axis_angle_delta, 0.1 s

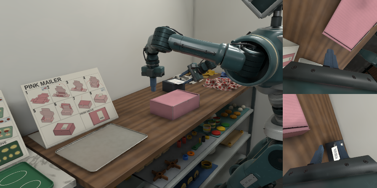R 581 -210 905, 82 15 -55, 57 -14 81, 43. L 544 139 941, -1 0 -100, -97 -26 1, 0. Base. Camera -240 1124 1340, 63 -71 -32, -76 -65 -4

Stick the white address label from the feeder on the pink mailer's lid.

right position: -2.3 -3.5 -1.0; rotation: -0.43 -0.81 -0.40 10.1
left position: 0.0 -0.1 0.0; rotation: 0.59 -0.79 -0.12 0.2; gripper: 0.1
